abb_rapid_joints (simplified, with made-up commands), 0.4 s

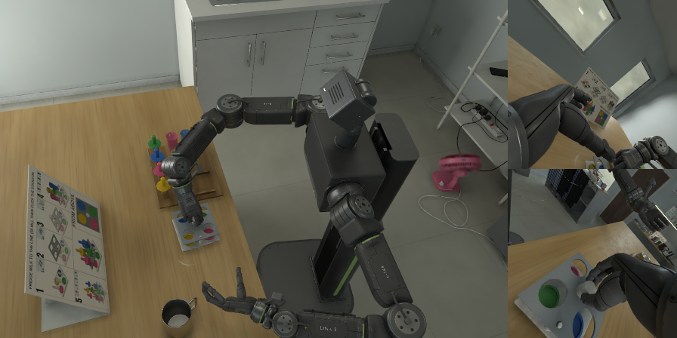R joints 85 15 -92 69 121 -68 -69, 516 44 78, 0 1 -100, -41 91 1, 18, tips 13 25 104, 19 55 105, 6 55 105, -8 33 51, -18 33 46. L joints -65 72 53 120 10 20 156, 450 334 230, 35 -94 0, -94 -35 0, 81, tips 13 10 103, 18 -89 104, 3 -90 105, -11 -90 102, -24 -88 86. Torso joints 714. Base. Camera 504 797 1260, -14 -62 -77, -99 13 8
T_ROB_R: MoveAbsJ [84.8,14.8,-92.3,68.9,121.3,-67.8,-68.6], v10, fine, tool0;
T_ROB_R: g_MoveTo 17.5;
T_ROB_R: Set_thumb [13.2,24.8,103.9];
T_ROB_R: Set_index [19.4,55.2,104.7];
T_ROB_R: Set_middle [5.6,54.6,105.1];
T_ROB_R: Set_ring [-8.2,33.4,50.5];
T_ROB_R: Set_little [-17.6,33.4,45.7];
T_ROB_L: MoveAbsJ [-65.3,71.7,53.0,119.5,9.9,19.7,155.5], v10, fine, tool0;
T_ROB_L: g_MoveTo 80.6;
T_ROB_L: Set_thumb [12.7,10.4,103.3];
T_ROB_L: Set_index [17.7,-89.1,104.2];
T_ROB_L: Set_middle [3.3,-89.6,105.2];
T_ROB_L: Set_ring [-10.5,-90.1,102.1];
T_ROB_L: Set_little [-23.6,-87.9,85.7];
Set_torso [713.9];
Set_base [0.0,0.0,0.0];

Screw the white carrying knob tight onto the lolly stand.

T_ROB_R: MoveAbsJ [86.3,19.3,-95.2,77.8,116.4,-56.2,-51.0], v100, fine, tool0;
T_ROB_R: g_MoveTo 2.0;
T_ROB_R: Set_thumb [14.2,43.3,98.0];
T_ROB_R: Set_index [18.9,47.7,103.2];
T_ROB_R: Set_middle [4.7,44.8,101.5];
T_ROB_R: Set_ring [-8.2,33.9,48.5];
T_ROB_R: Set_little [-17.7,33.4,43.3];
T_ROB_L: MoveAbsJ [-65.2,71.7,52.9,119.5,10.0,19.7,155.5], v10, fine, tool0;
Set_base [0.0,-0.1,0.0];
